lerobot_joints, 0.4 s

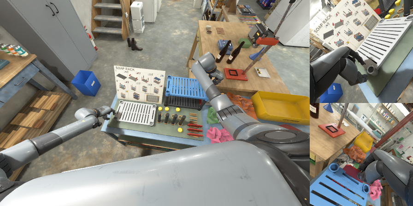R joints 27 31 -11 67 -4 -104 107, 563 -504 279, -1 -5 -100, -29 -96 5, 0, tips 16 38 123, 24 53 125, 6 54 124, -14 43 56. L joints 22 60 -66 91 49 -16 8, 506 267 107, 0 0 -100, -78 62 0, 19, tips 16 -22 123, 26 -71 125, 6 -44 75, -13 -40 66. Torso joints 917. Base. Head -10 59. Camera 118 -11 856, 51 -9 -86, -17 -99 0
{"right_j1.pos": 26.9, "right_j2.pos": 30.5, "right_j3.pos": -10.7, "right_j4.pos": 66.7, "right_j5.pos": -4.5, "right_j6.pos": -103.5, "right_j7.pos": 106.9, "right_grip.pos": 0, "right_thumb_x.pos": 16.4, "right_thumb_y.pos": 37.9, "right_thumb_z.pos": 123.0, "right_index_x.pos": 24.0, "right_index_y.pos": 52.6, "right_index_z.pos": 125.1, "right_middle_x.pos": 5.6, "right_middle_y.pos": 53.6, "right_middle_z.pos": 124.1, "right_ring_x.pos": -13.6, "right_ring_y.pos": 42.9, "right_ring_z.pos": 56.1, "left_j1.pos": 22.1, "left_j2.pos": 60.2, "left_j3.pos": -66.4, "left_j4.pos": 90.6, "left_j5.pos": 48.9, "left_j6.pos": -16.1, "left_j7.pos": 8.2, "left_grip.pos": 20, "left_thumb_x.pos": 16.2, "left_thumb_y.pos": -22.0, "left_thumb_z.pos": 123.1, "left_index_x.pos": 25.7, "left_index_y.pos": -71.0, "left_index_z.pos": 124.8, "left_middle_x.pos": 5.6, "left_middle_y.pos": -43.6, "left_middle_z.pos": 75.2, "left_ring_x.pos": -13.1, "left_ring_y.pos": -40.0, "left_ring_z.pos": 66.3, "t1.pos": 916.5, "forward.pos": 0.0, "left.pos": 0.0, "turn_left.pos": 0.0, "pan.pos": -9.7, "tilt.pos": 58.9}

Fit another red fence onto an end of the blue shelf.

{"right_j1.pos": 27.0, "right_j2.pos": 30.2, "right_j3.pos": -11.0, "right_j4.pos": 65.3, "right_j5.pos": -4.6, "right_j6.pos": -102.1, "right_j7.pos": 107.4, "right_grip.pos": 0, "right_thumb_x.pos": 19.5, "right_thumb_y.pos": 55.1, "right_thumb_z.pos": 115.9, "right_index_x.pos": 23.0, "right_index_y.pos": 41.3, "right_index_z.pos": 119.9, "right_middle_x.pos": 5.6, "right_middle_y.pos": 46.4, "right_middle_z.pos": 120.7, "right_ring_x.pos": -13.5, "right_ring_y.pos": 43.0, "right_ring_z.pos": 56.0, "left_j1.pos": 22.1, "left_j2.pos": 60.3, "left_j3.pos": -66.4, "left_j4.pos": 90.6, "left_j5.pos": 49.0, "left_j6.pos": -16.0, "left_j7.pos": 8.1, "left_grip.pos": 20, "left_thumb_x.pos": 16.3, "left_thumb_y.pos": -22.0, "left_thumb_z.pos": 123.1, "left_index_x.pos": 25.4, "left_index_y.pos": -71.6, "left_index_z.pos": 124.8, "left_middle_x.pos": 5.6, "left_middle_y.pos": -43.6, "left_middle_z.pos": 74.9, "left_ring_x.pos": -13.2, "left_ring_y.pos": -39.9, "left_ring_z.pos": 66.3, "t1.pos": 916.5, "forward.pos": 0.0, "left.pos": 0.0, "turn_left.pos": 0.0, "pan.pos": -9.5, "tilt.pos": 58.8}
